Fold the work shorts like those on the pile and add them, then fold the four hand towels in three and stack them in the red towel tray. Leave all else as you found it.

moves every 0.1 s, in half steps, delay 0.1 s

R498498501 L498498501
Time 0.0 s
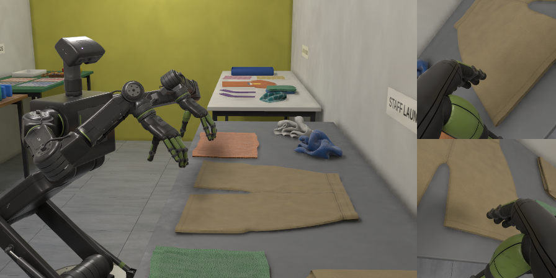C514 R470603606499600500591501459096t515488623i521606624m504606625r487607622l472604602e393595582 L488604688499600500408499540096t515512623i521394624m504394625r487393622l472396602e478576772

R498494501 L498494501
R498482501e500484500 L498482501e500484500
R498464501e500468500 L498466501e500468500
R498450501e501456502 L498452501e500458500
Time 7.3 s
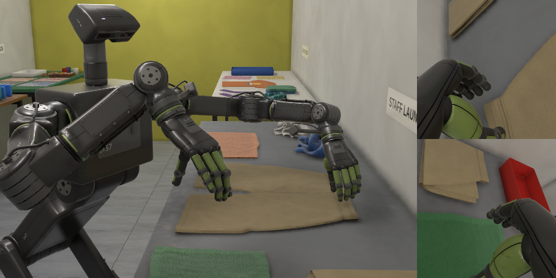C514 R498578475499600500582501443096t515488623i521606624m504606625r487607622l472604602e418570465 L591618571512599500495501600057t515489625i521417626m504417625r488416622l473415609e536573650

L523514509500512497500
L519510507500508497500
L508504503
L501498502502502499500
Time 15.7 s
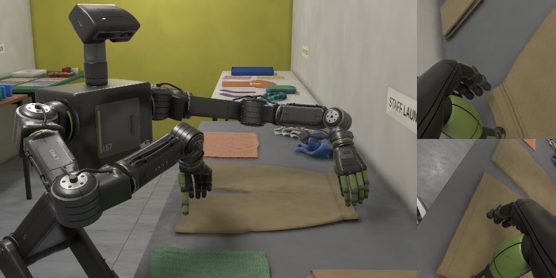C514 R489617553500600500514500599096t515489623i521604625m504606625r487606622l472603603e437584477 L596621573514599499503500600057t515489625i521417626m504417625r488416622l473415609e536574646

R497506500t500515501i500487501m500488500r500489500 L496502498
R497510500t500513500i500488500m500488500r500488500l501490504 L496502498
R496514498t500508500i500496500m500493500r500493500l500495502 L496504498
R497514497t500508500i500496500m500498500r500493500l500494501 L496506498
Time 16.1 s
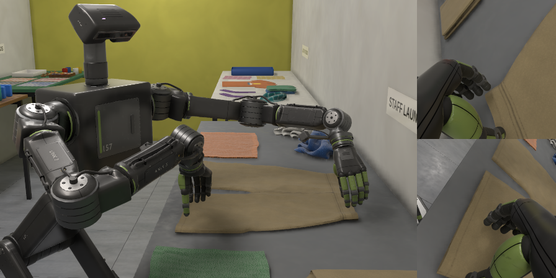C514 R489619553500600500514500599066t515507624i521587626m504589625r488589622l473591609e436586477 L595622573514599499503500600057t515489625i521417626m504417625r488416622l473415609e536574646

R496516498t500503500i500497500m500496500r500496500 L495506497
R496518498t500509500i500495500m500497500l500497500 L495506497
R496518498t501521497i500489499m500493499 L495506497
R497518500t500503500i500498500m500499500 L496506498
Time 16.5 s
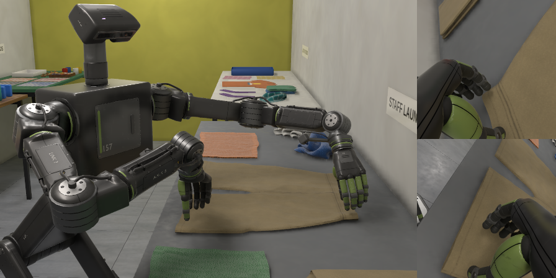C514 R488623553500600500514500599055t515514624i521582626m504585625r488584622l473586609e435588477 L595624573514599499503500600057t515489625i521417626m504417625r488416622l473415609e536575646

R497514500t500493500i500502500m500499500 L496504498
R497510500 L496504498
R497508497 L496502498
R497506497 L497500500499500498500
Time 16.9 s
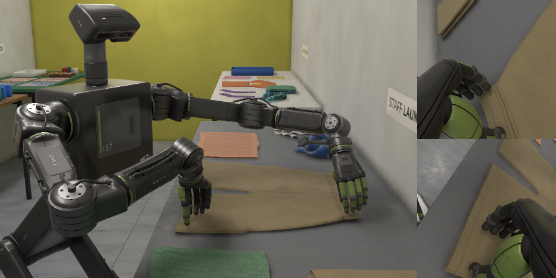C514 R488626553500600500513500599054t515513624i521582625m504583625r488584622l473586609e435589477 L595626572514599499503500600057t515489625i521417626m504417625r488416622l473415609e536576646

hold
L497498500
hold
hold
R497500500 L497498500
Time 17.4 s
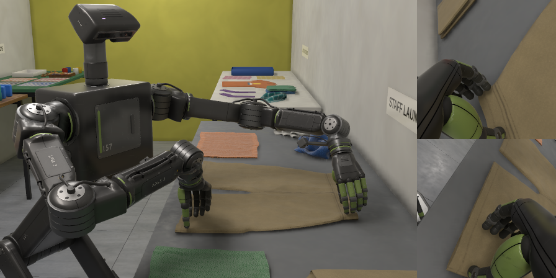C514 R488627552500600500514500599057t515511624i521582625m504583625r488584622l473586609e434590477 L595626572514599499503501600057t515489625i521417626m504417625r488416622l473415609e536576647

R497502500 L497502500
R497504500 L499504498
R497506500 L499504498
R497506500 L499504498
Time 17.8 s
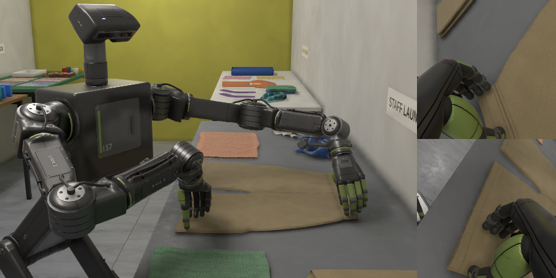C514 R488628552500600500513500599057t515511624i521582625m504583625r488584622l473586609e434590477 L595627572514599499503501600057t515489625i521417626m504417625r488416622l473415609e536577646

R497506500 L498504501
R497506500 L498504501
R497506500 L500504500
R497506500 L499504498
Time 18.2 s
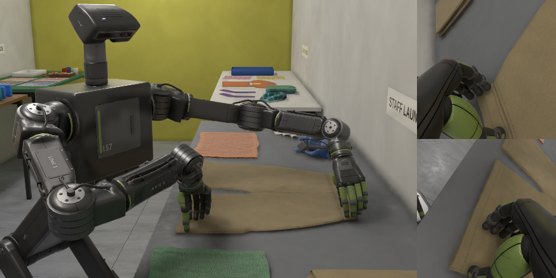C514 R488630552500600500513500599057t515511624i521582625m504583625r488584622l473586609e434591478 L595629572514599499503501600057t515489625i521417626m504417625r488416622l473415609e536578646

R499506498 L497504500
R499504498 L497504500
R497506500 L500504500
L500504500
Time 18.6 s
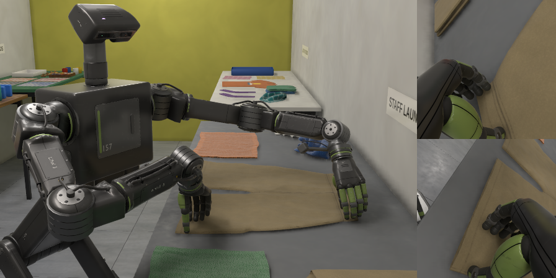C514 R488631553500600501513499599057t515511624i521582625m504583625r488584622l473586609e433592478 L595631572514599499503501600057t515489625i521417626m504417625r488416622l473415609e536578645

R499506498i500501500
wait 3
Rt499500501 L500504500
Ri500502500m500501501
L498504501
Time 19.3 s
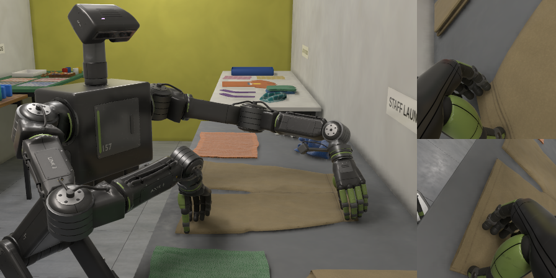C514 R488631553500600501513499599057t515511624i521582625m504583625r488584622l473586609e434592478 L595631572514599498503501600057t515489625i521417625m504417625r488416622l473415609e536578645

L498506501
Lt499500500
Rm499501501
Rt499499499
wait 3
R498506501t500505500i500495500m500495500r500495500l500496500 Lt500495500i500505500m500505500r500505500l500504500
Rt500506500 L500506506
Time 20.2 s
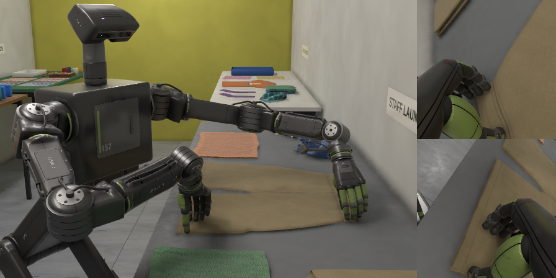C514 R488631553500600501513499599057t515511624i521583625m504582625r488584622l473585609e434592478 L595631572514599498503501600057t515489624i521417625m504417625r488416622l473415609e536579645

R498506504i500495500m500495500r500495500l500496500 L501506507m500505500r500505500l500504500
R498506504t500505500i500495500m500495500r500495500l500496500 L499506508t500495500i500505500m500505500r500505500l500504500
R498506504i500495500m500495500r500495500l500496500 L499506508i500505500m500505500r500505500l500504500
R498506504t500504500i500495500m500495500r500495500l500496500 L499506508t500496500i500505500m500505500r500505500l500504500
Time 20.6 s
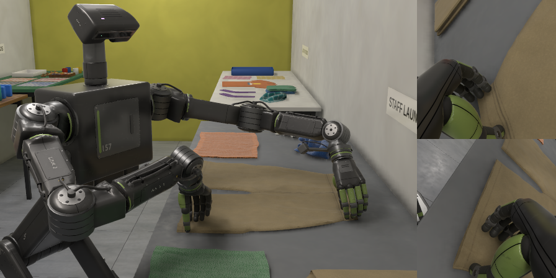C514 R488631554501600501513499599048t515515624i521578625m504578625r488578622l473580609e434592478 L595631573514599498503501600049t515486624i521421625m504423625r488422622l473420609e536579646

R498506504t500504500i500495500m500495500r500495500l500496500 L499506508t500496500i500505500m500505500r500505500l500504500
R497506505t500504500i500495500m500495500r500495500l500496500 L499506508t500496500i500505500m500505500r500505500l500504500
R498506507t500504500i500495500m500495500r500495500l500496500 L499508508t499496500i500506500m500505500r500505500l500504500
R497506505t501500500i500495500m500495500r500495500l500496500 L498506510t499495500i500506500m500505500r500505500l500504500
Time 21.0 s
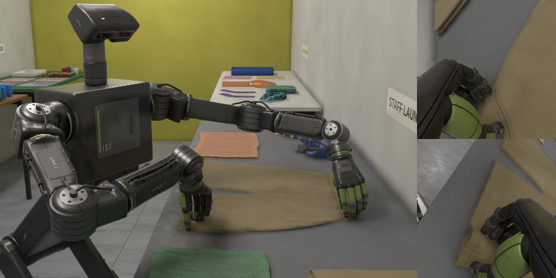C514 R488631555500600501514499599040t514518624i521573625m504573625r488572622l472575609e435592479 L595631574514599498503501600040t516482624i521425626m504429625r488429622l472425609e535579646

R497506505i500496500m500496500r500495500l500495500 L499506511i500506500m500505500r500505500l500505500
R497506505i500495500m500495500r500495500l500495500 L501508510t500495500i500506500m500505500r500505500l500505500
R497506505m500496500r500494500l500495500 L499508508t500495500i500507500m500505500r500505500l500505500
R497504505i501496500m500496500r500494500l500495500 L499508511i500507500m500506500r500505500l500505500
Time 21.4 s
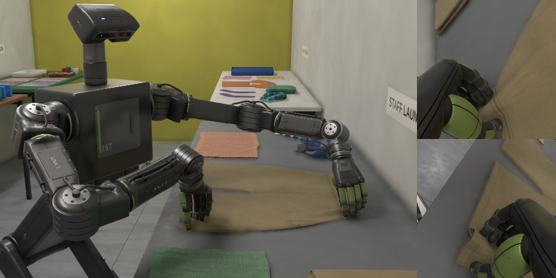C514 R488631556501600500514499599035t515517624i520567625m504567625r488565622l472569609e436592480 L596631575514599498503502600029t516477625i521430626m504436626r488435622l472432609e535579648

R497506505i501496500m501496500r500494500l500494500 L499508511t499495500i500508500m500506500r500505500l500505500
R497506505i501496500m501496500r500494500l500494500 L499508511t499495500i500508499m500506500r500505500l500506500
R497506505i500496500m500496500r500494500l500494500 L499508511t499495500i500509499m500506500r500505500l500506500
R497506505i500496500m500496500r500494500l500494500 L499508511t499494500i500508499m500506500r500505500l500506500
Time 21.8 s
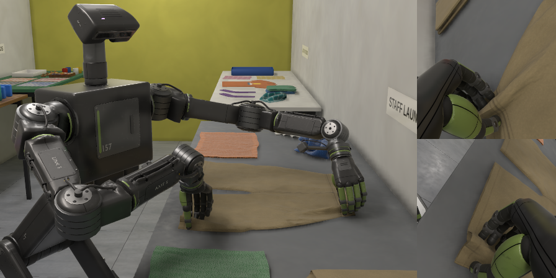C514 R489631558500600500514500599030t515517624i521562625m504562625r488557622l472562609e437592480 L596631577514599498503502600017t516472625i521437626m504443626r488442622l472438609e535579649

R495506504i500496500m500496500r500494500l500494500 L499506508t499494500i500507500m500506500r500505500l500506500
Ri500497500m500496500r500494500l501494500 Lt499494500i500507500m500506500r500505500l500506500
Ri500496500m500496500r500494499l501494500 Lt500493499i500507499m500506499r500505500l501506500
Rm500496500l500494500 Lt500492499i500506499m500506499r500506500l501506500
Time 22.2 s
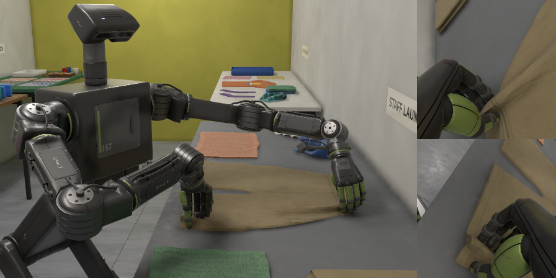C514 R489631558501600500514500599026t515517624i521558625m504558625r488551622l472555610e437593480 L596630577514599498503502600007t515467625i521442627m504448626r488447622l472445610e535579649

Ri500496500m500496500 Lt500491498i500507498m500504498
Ri500496500m500496500r500499500 Lt502479493i499513495m500507496
R496506498i500496500m500495500 Lt503467486i498520492m501511494
Ri500496500m500498500 Lt504464483i498521491m501512494
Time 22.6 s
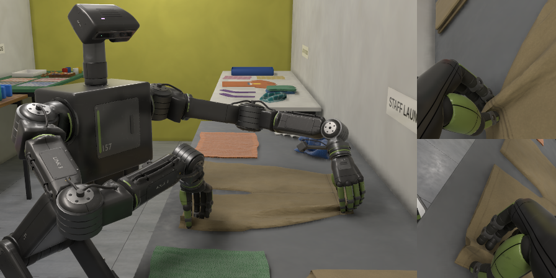C514 R489630559501600500514499599022t515517624i521554625m504554625r487547621l472549610e437593481 L596630578514599498503502600003t515465625i522445626m503449626r488453622l473451610e535579649

Ri500496500m500501500
Ri501496499
Rt500509500m500499500 L500508503i500521491
Rt501522497i500493497m500495499 Lt505466484
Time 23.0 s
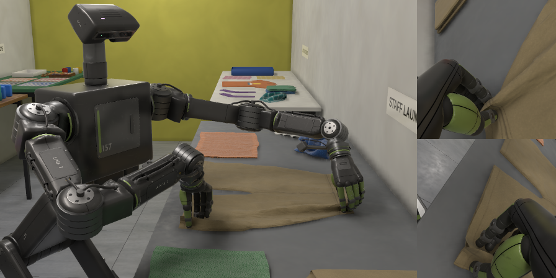C514 R489631559501600500514500599019t515518624i521550625m504554625r487547622l472549610e437593481 L595631578514599498504502600001t514464625i519446626m501449627r488453622l473451610e535579649

Rt502533491i498488494m501492497
Rt503536488i498483493m501490496 Lt505465484m504513494
hold
Ri500483492m500491496 Lm504513493
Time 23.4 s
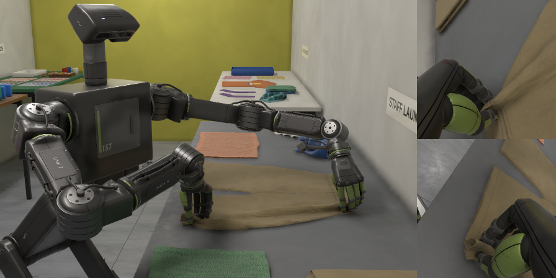C514 R489631559501600500514500599001t514532623i519548625m504550624r487547622l472549610e437593481 L596630578514599498503502600001t515464625i520446626m501450627r488453622l473451610e535579649

Rt504530487i499482491m501489496
Rm501489496
hold
Rt503531487m498489495
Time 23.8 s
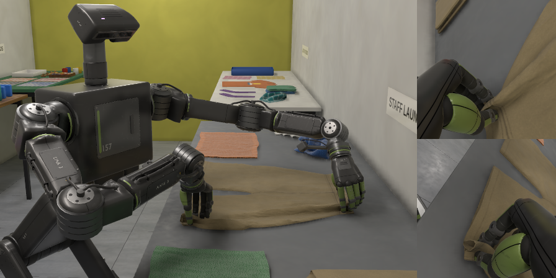C514 R489631559501600500514500599001t515532624i521547625m506548625r487547622l472549610e437593481 L596630578514599498503502600001t515464625i520446626m501450627r488453622l473451610e535579649

hold
R496504498t503532487 L498508501
R494494500 L498500504
R494482502i497482491 L498492504
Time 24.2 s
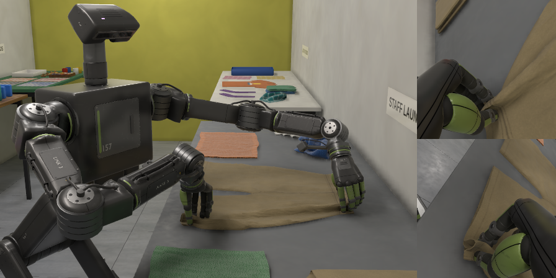C514 R489630559501600500514500599001t516532624i521547625m508547625r487547622l472549610e438592481 L596630578514599498503502600001t515464625i521446626m501450627r488453622l473451610e535578649

R495466510m497490495 L498480507503498500500
R496452514498500501500t503532486 L498468510
R497442521 L499460514
R498434528 L500458516501500502500
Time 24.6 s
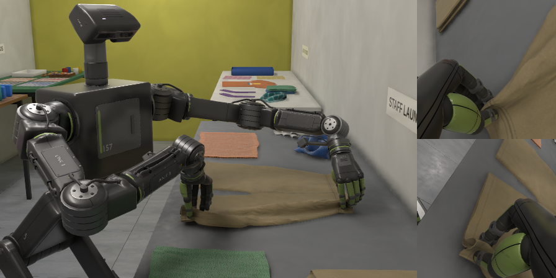C514 R489623561500600499514501599000t516532624i521548625m508548626r487547622l472549610e442588481 L596626579514599499503500600001t515463625i521445627m501450627r488453622l473451610e535576651

R499430535 L500456518
R500430543 L500458524
R501432550 L499462527
R501440550 L499468527
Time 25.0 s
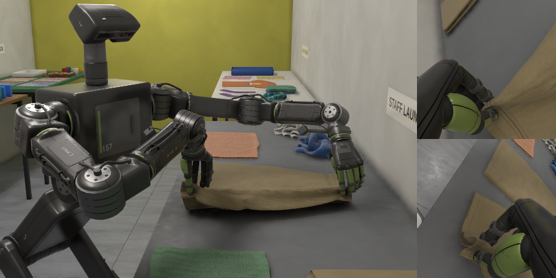C514 R490608569500600499514501599000t516532624i521548625m508548626r487547622l472549610e451580487 L596618584513599500503500600001t515463625i521445627m501450627r488453622l473451610e534573654

R501452544 L500474524
R500464537 L500480521
R499472530 L499486517
R500480524 L498490513
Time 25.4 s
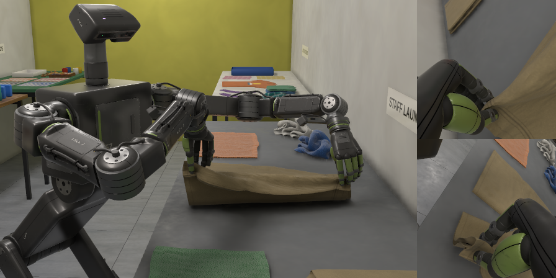C514 R490598579500600499514501599000t516532624i521548625m508548626r487547622l472549610e458574493 L597613589513599500503500600001t515463625i521445627m501450627r488453622l473451610e534572657

R499488514 L498494507
R497494503
hold
hold
